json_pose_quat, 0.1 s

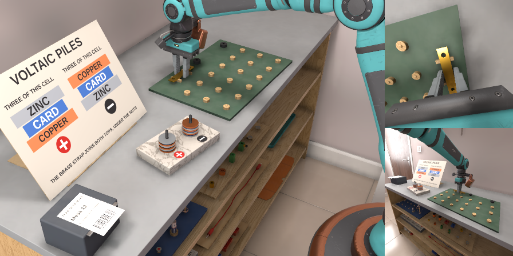R 834 172 26, 0 0 -100, 97 25 0, 24. Camera -182 1039 775, 60 -54 -59, -67 -75 1
{"arm": {"position": [0.834, 0.172, 0.026], "rotation": [0.000, 0.613, 0.790, -0.002], "gripper": 0.024}}

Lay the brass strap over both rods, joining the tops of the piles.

{"arm": {"position": [0.834, 0.172, 0.027], "gripper": 0.000}}
